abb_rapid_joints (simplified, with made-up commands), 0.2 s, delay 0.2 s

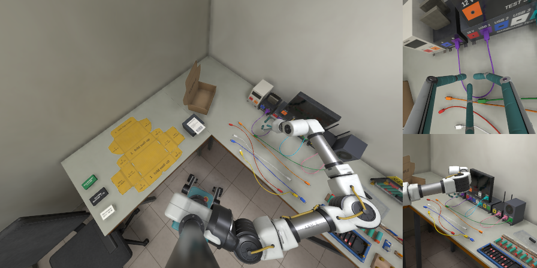R joints 118 53 -115 88 -82 52 3, 723 -217 81, 44 22 -87, -75 -44 -49, 21, tips 0 -17 200, 14 8 199, -15 8 199. Torso joints 232. Base. Camera 164 16 929, 34 16 -93, 42 -91 -1
MoveAbsJ [118.0,53.0,-114.8,88.2,-81.8,51.9,3.3], v10, fine, tool0;
g_MoveTo 20.6;
Set_thumb [0.0,-16.6,199.7];
Set_index [14.5,8.2,199.3];
Set_middle [-14.8,8.1,199.5];
Set_torso [232.0];
Set_base [0.0,0.0,0.0];

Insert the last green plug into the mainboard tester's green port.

MoveAbsJ [110.3,60.7,-109.1,87.1,-68.3,53.5,-30.6], v200, fine, tool0;
g_MoveTo 20.8;
Set_thumb [0.0,-17.1,200.0];
Set_index [14.4,8.9,200.1];
Set_middle [-14.6,7.9,199.4];
Set_base [-0.1,-0.1,0.0];
